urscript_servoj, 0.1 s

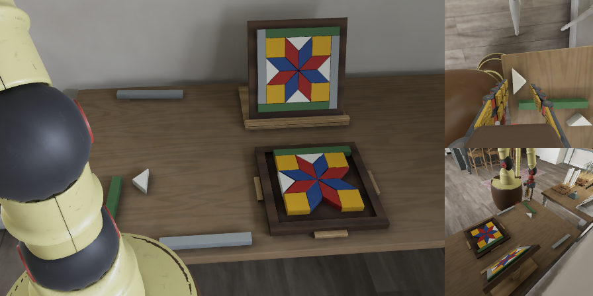R joints -30 -10 49 128 -4 14 -53, 268 131 67, 0 -2 -100, 100 -6 0, 53. Torso joints 237. Base. Camera -317 -177 870, 72 -6 -70, -8 -100 0
servoj([-0.5164, -0.1811, 0.8537, 2.2286, -0.0619, 0.2459, -0.9325])
rq_move(153)
set_torso([0.237])
set_base([0.000, 0.000, 0.0000])

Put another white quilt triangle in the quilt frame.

servoj([-0.5147, -0.1777, 0.8521, 2.2253, -0.0089, 0.2442, -0.9850])
set_base([0.000, 0.000, 0.0001])
